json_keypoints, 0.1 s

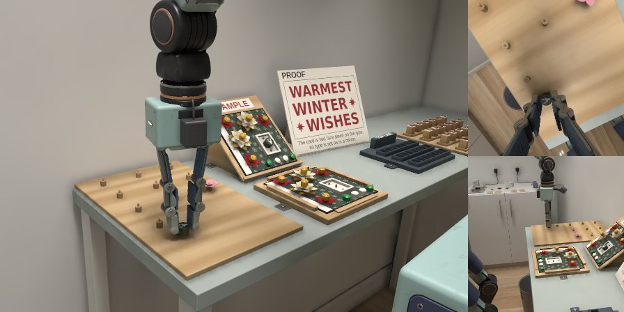R 484 38 43, 0 0 -100, -32 -95 0, 19. Base. Camera 1 422 363, 66 -67 -34, -70 -71 4
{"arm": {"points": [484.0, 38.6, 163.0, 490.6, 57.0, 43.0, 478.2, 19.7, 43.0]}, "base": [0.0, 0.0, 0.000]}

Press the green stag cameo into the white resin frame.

{"arm": {"points": [481.8, 19.0, 188.0, 486.6, 32.6, 68.0, 476.2, 6.0, 68.0]}}
